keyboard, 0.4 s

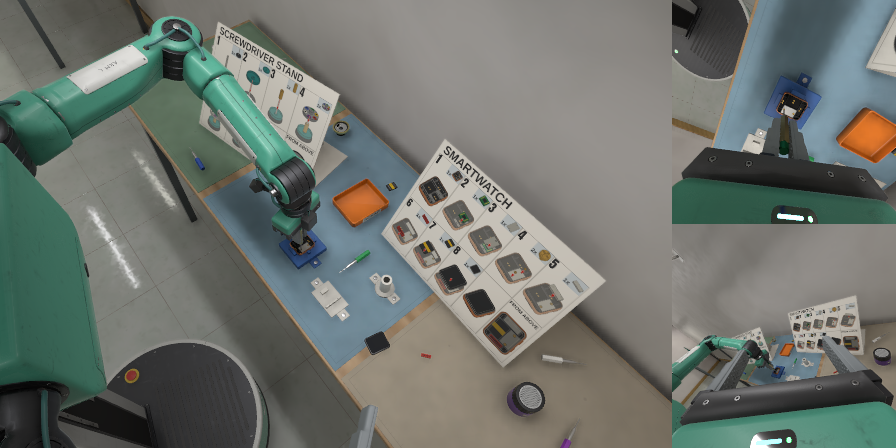R 89 537 56, 26 21 94, 87 37 -32, 110. L -80 924 535, 1 100 -1, 58 0 81, 11. Base. Camera 1021, 0 85 52, 100 -1 0

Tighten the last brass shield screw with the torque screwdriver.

L> r4 s1 q25 x5
